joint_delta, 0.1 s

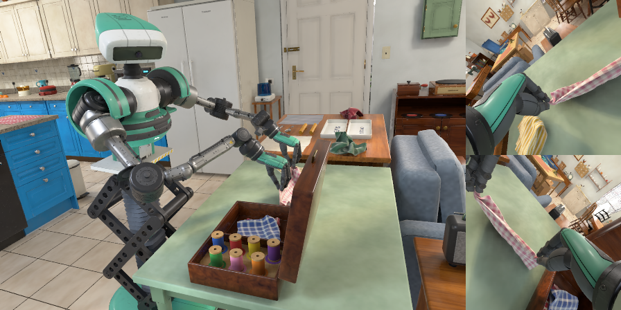R joints 49 18 -57 95 16 -72 42, 561 14 96, 14 0 -99, 95 27 13, 0, tips 15 39 125, 21 51 126, 4 49 126, -13 47 122, -28 49 109. L joints 45 55 -52 108 29 -60 52, 560 228 95, 14 0 -99, -99 0 -14, 0, tips 13 -38 126, 21 -50 125, 4 -45 124, -12 -47 121, -27 -49 109. Torso joints 269. Base. Camera 810 -987 564, -37 87 -32, 93 36 -9

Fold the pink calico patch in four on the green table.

R464516487536471500523500t501515495i499492497m500497498r500500500l500500500 L461526493535468515537500t503483495i499509497m500502499r500500500l500499500 B500500500
